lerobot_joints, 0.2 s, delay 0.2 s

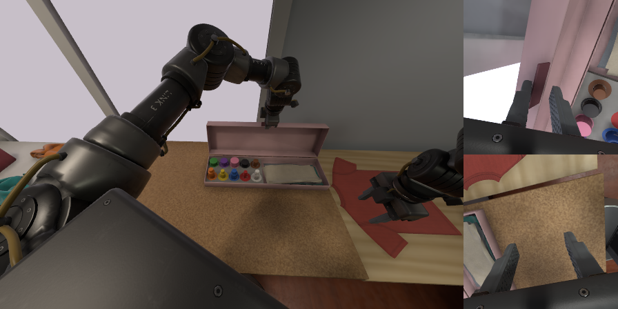R joints 113 32 -117 115 -66 7 -126, 498 -218 1013, 8 4 -100, -88 -47 -9, 59. L joints 108 8 -124 67 -65 2 88, 720 197 1032, 40 20 -90, -79 -42 -44, 24. Torso joints 767. Base. Head 30 47. Camera 119 40 1463, 59 34 -73, 50 -87 0
{"right_j1.pos": 113.3, "right_j2.pos": 31.6, "right_j3.pos": -117.2, "right_j4.pos": 115.4, "right_j5.pos": -65.6, "right_j6.pos": 7.5, "right_j7.pos": -126.1, "right_grip.pos": 54, "left_j1.pos": 107.9, "left_j2.pos": 7.9, "left_j3.pos": -124.4, "left_j4.pos": 67.1, "left_j5.pos": -65.4, "left_j6.pos": 2.1, "left_j7.pos": 88.1, "left_grip.pos": 22, "t1.pos": 767.0, "forward.pos": 0.0, "left.pos": 0.0, "turn_left.pos": 0.0, "pan.pos": 30.1, "tilt.pos": 46.9}

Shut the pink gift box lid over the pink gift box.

{"right_j1.pos": 113.4, "right_j2.pos": 31.5, "right_j3.pos": -117.1, "right_j4.pos": 115.5, "right_j5.pos": -65.6, "right_j6.pos": 7.5, "right_j7.pos": -126.1, "right_grip.pos": 54, "left_j1.pos": 108.7, "left_j2.pos": 8.9, "left_j3.pos": -123.5, "left_j4.pos": 71.7, "left_j5.pos": -65.9, "left_j6.pos": -0.3, "left_j7.pos": 90.6, "left_grip.pos": 19, "t1.pos": 766.9, "forward.pos": 0.0, "left.pos": 0.0, "turn_left.pos": 0.0, "pan.pos": 30.0, "tilt.pos": 47.1}
